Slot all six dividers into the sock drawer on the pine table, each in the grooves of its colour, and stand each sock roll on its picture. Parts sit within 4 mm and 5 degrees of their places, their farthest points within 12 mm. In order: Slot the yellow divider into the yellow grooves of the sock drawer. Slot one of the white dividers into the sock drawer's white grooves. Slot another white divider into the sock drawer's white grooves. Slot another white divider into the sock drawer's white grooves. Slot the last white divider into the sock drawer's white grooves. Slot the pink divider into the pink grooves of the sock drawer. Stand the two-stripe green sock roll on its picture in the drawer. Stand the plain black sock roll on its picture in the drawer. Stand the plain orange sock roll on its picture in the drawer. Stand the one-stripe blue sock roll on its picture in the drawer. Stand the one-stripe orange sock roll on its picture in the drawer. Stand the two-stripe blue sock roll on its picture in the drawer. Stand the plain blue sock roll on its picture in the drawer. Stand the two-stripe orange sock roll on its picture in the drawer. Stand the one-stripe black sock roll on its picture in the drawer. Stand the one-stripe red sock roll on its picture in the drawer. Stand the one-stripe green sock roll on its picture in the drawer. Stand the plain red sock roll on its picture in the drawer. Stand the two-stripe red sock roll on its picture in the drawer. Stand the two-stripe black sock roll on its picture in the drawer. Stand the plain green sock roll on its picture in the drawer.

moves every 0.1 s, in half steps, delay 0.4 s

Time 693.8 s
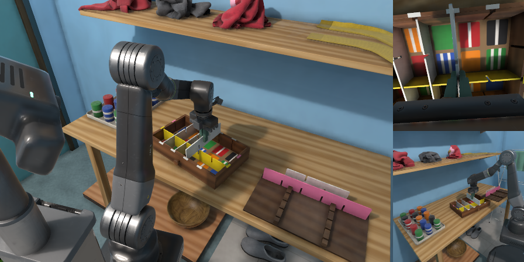C536 R509668461504600505575500434004e464557394

R498536500
R498536498500500500500
R498532500
R498522502
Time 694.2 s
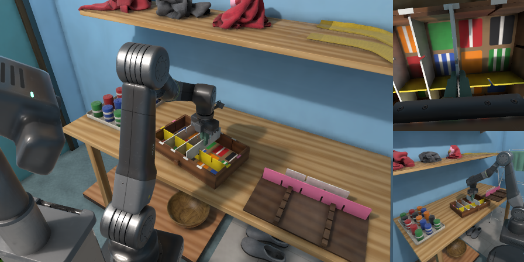C536 R509672461501600501575500434004e466559398

R498514500500500500523
hold
hold
hold
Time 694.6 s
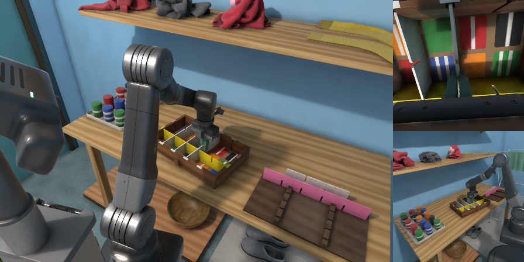C536 R509680462500600500575500434004e468562403

hold
hold
hold
R498488500
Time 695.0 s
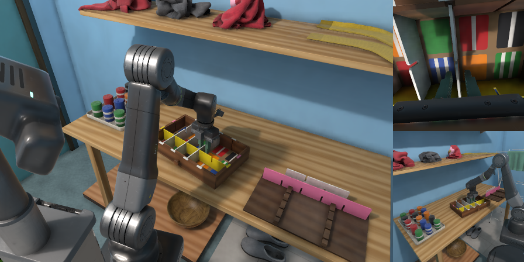C536 R509681462500600500575500434027e468562404

R498472500
R503452497
R512440492500498500500
R539444480500492500500
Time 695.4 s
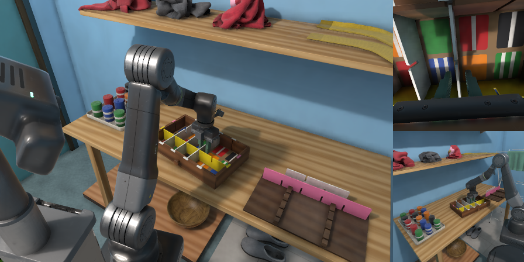C536 R509681462500600500575500434027e468562404

R567456466500484500500
R586472458500470500500
R590484455500458500500
R593494453500450498500
